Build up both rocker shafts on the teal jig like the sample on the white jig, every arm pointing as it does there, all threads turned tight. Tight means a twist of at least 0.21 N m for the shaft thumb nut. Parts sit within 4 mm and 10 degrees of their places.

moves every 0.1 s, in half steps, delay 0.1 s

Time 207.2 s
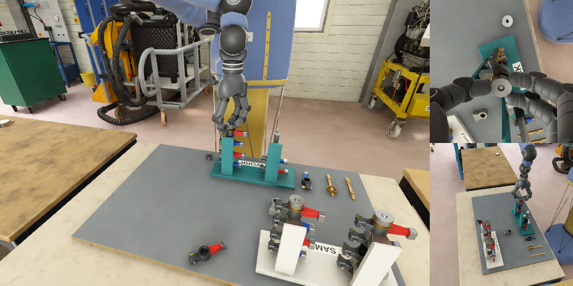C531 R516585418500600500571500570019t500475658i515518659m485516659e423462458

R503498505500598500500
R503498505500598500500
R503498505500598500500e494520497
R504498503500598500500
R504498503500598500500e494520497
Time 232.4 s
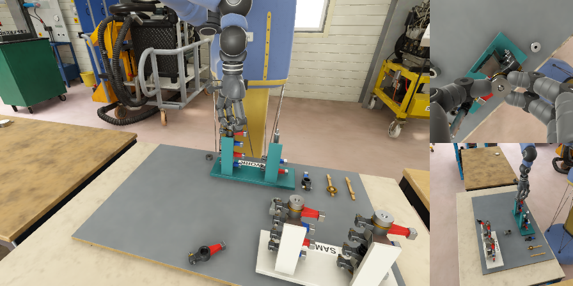C531 R516586418500600500473500596017t500476659i515517660m485515660e425457459

R501498504500592500500
R503498505500590500500e498508498
R501498504500588500500e502498498
R503498505500592502500
R503498505500594500500e497518495
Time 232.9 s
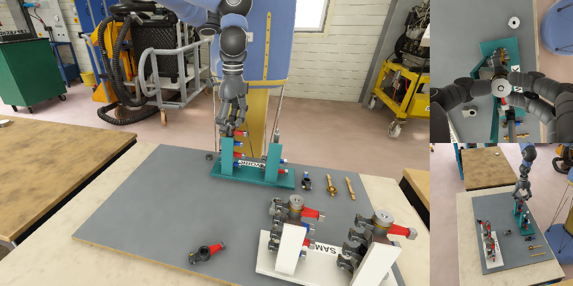C531 R516586418500600500557500582017t500476659i515517660m485515660e424459458

R501498504500592500500
R501498504500594500500
R503498505500596500500e493520497
R503498505500584500500
R503498505500572502500
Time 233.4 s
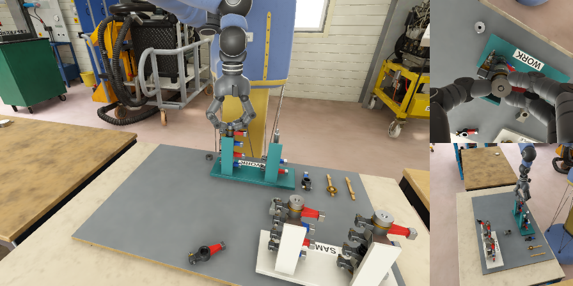C531 R516586418500600500600500506017t500476659i515517660m485515660e422464457

R503498505502544502500
hold
R505498505500502500500
hold
R503498505500500500500
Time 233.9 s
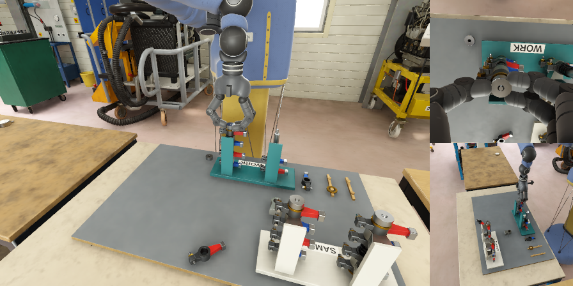C531 R516586417500600500595500470017t500476659i515517660m485515660e422466457

R503498505500524500500e500502500
R503498505500556500500e504492501
R503498505500570500500e510482502
R504498503502574500500e506490501
R504498503502568500500
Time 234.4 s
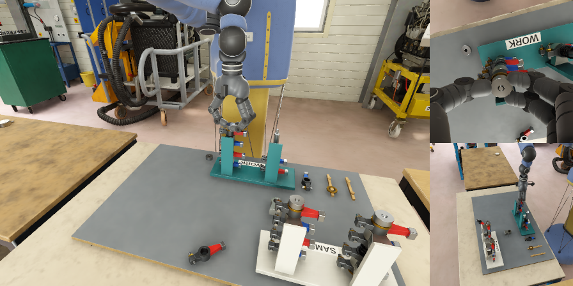C531 R516586418500600500580500440017t500477659i515517660m485516660e422464458

R504498503500558500500
R504498503500536500500
hold
hold
Rt500513493i500489494m500490494
